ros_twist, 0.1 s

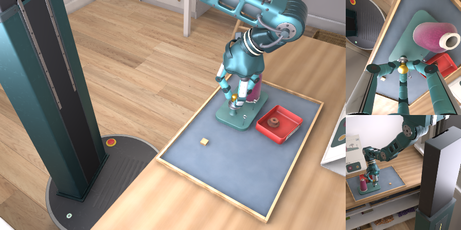R 460 5 847, 0 -1 -100, 97 -26 0, 18, tips 0 -18 152, 14 8 152, -15 9 152. Base. Camera 473 -587 1368, -21 67 -72, 96 29 -1

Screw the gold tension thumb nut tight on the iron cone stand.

twist: {linear: {x: 0.000, y: 0.000, z: 0.000}, angular: {x: 0.01, y: 0.01, z: -2.01}}
gripper: {position: 0.003}
thumb: {thumb_x: 0.000, thumb_y: 0.000, thumb_z: 0.000}
index: {index_x: 0.000, index_y: 0.000, index_z: 0.000}
middle: {middle_x: 0.000, middle_y: 0.000, middle_z: 0.000}
cmd_vel: {linear: {x: 0.000, y: 0.000}, angular: {z: 0.00}}
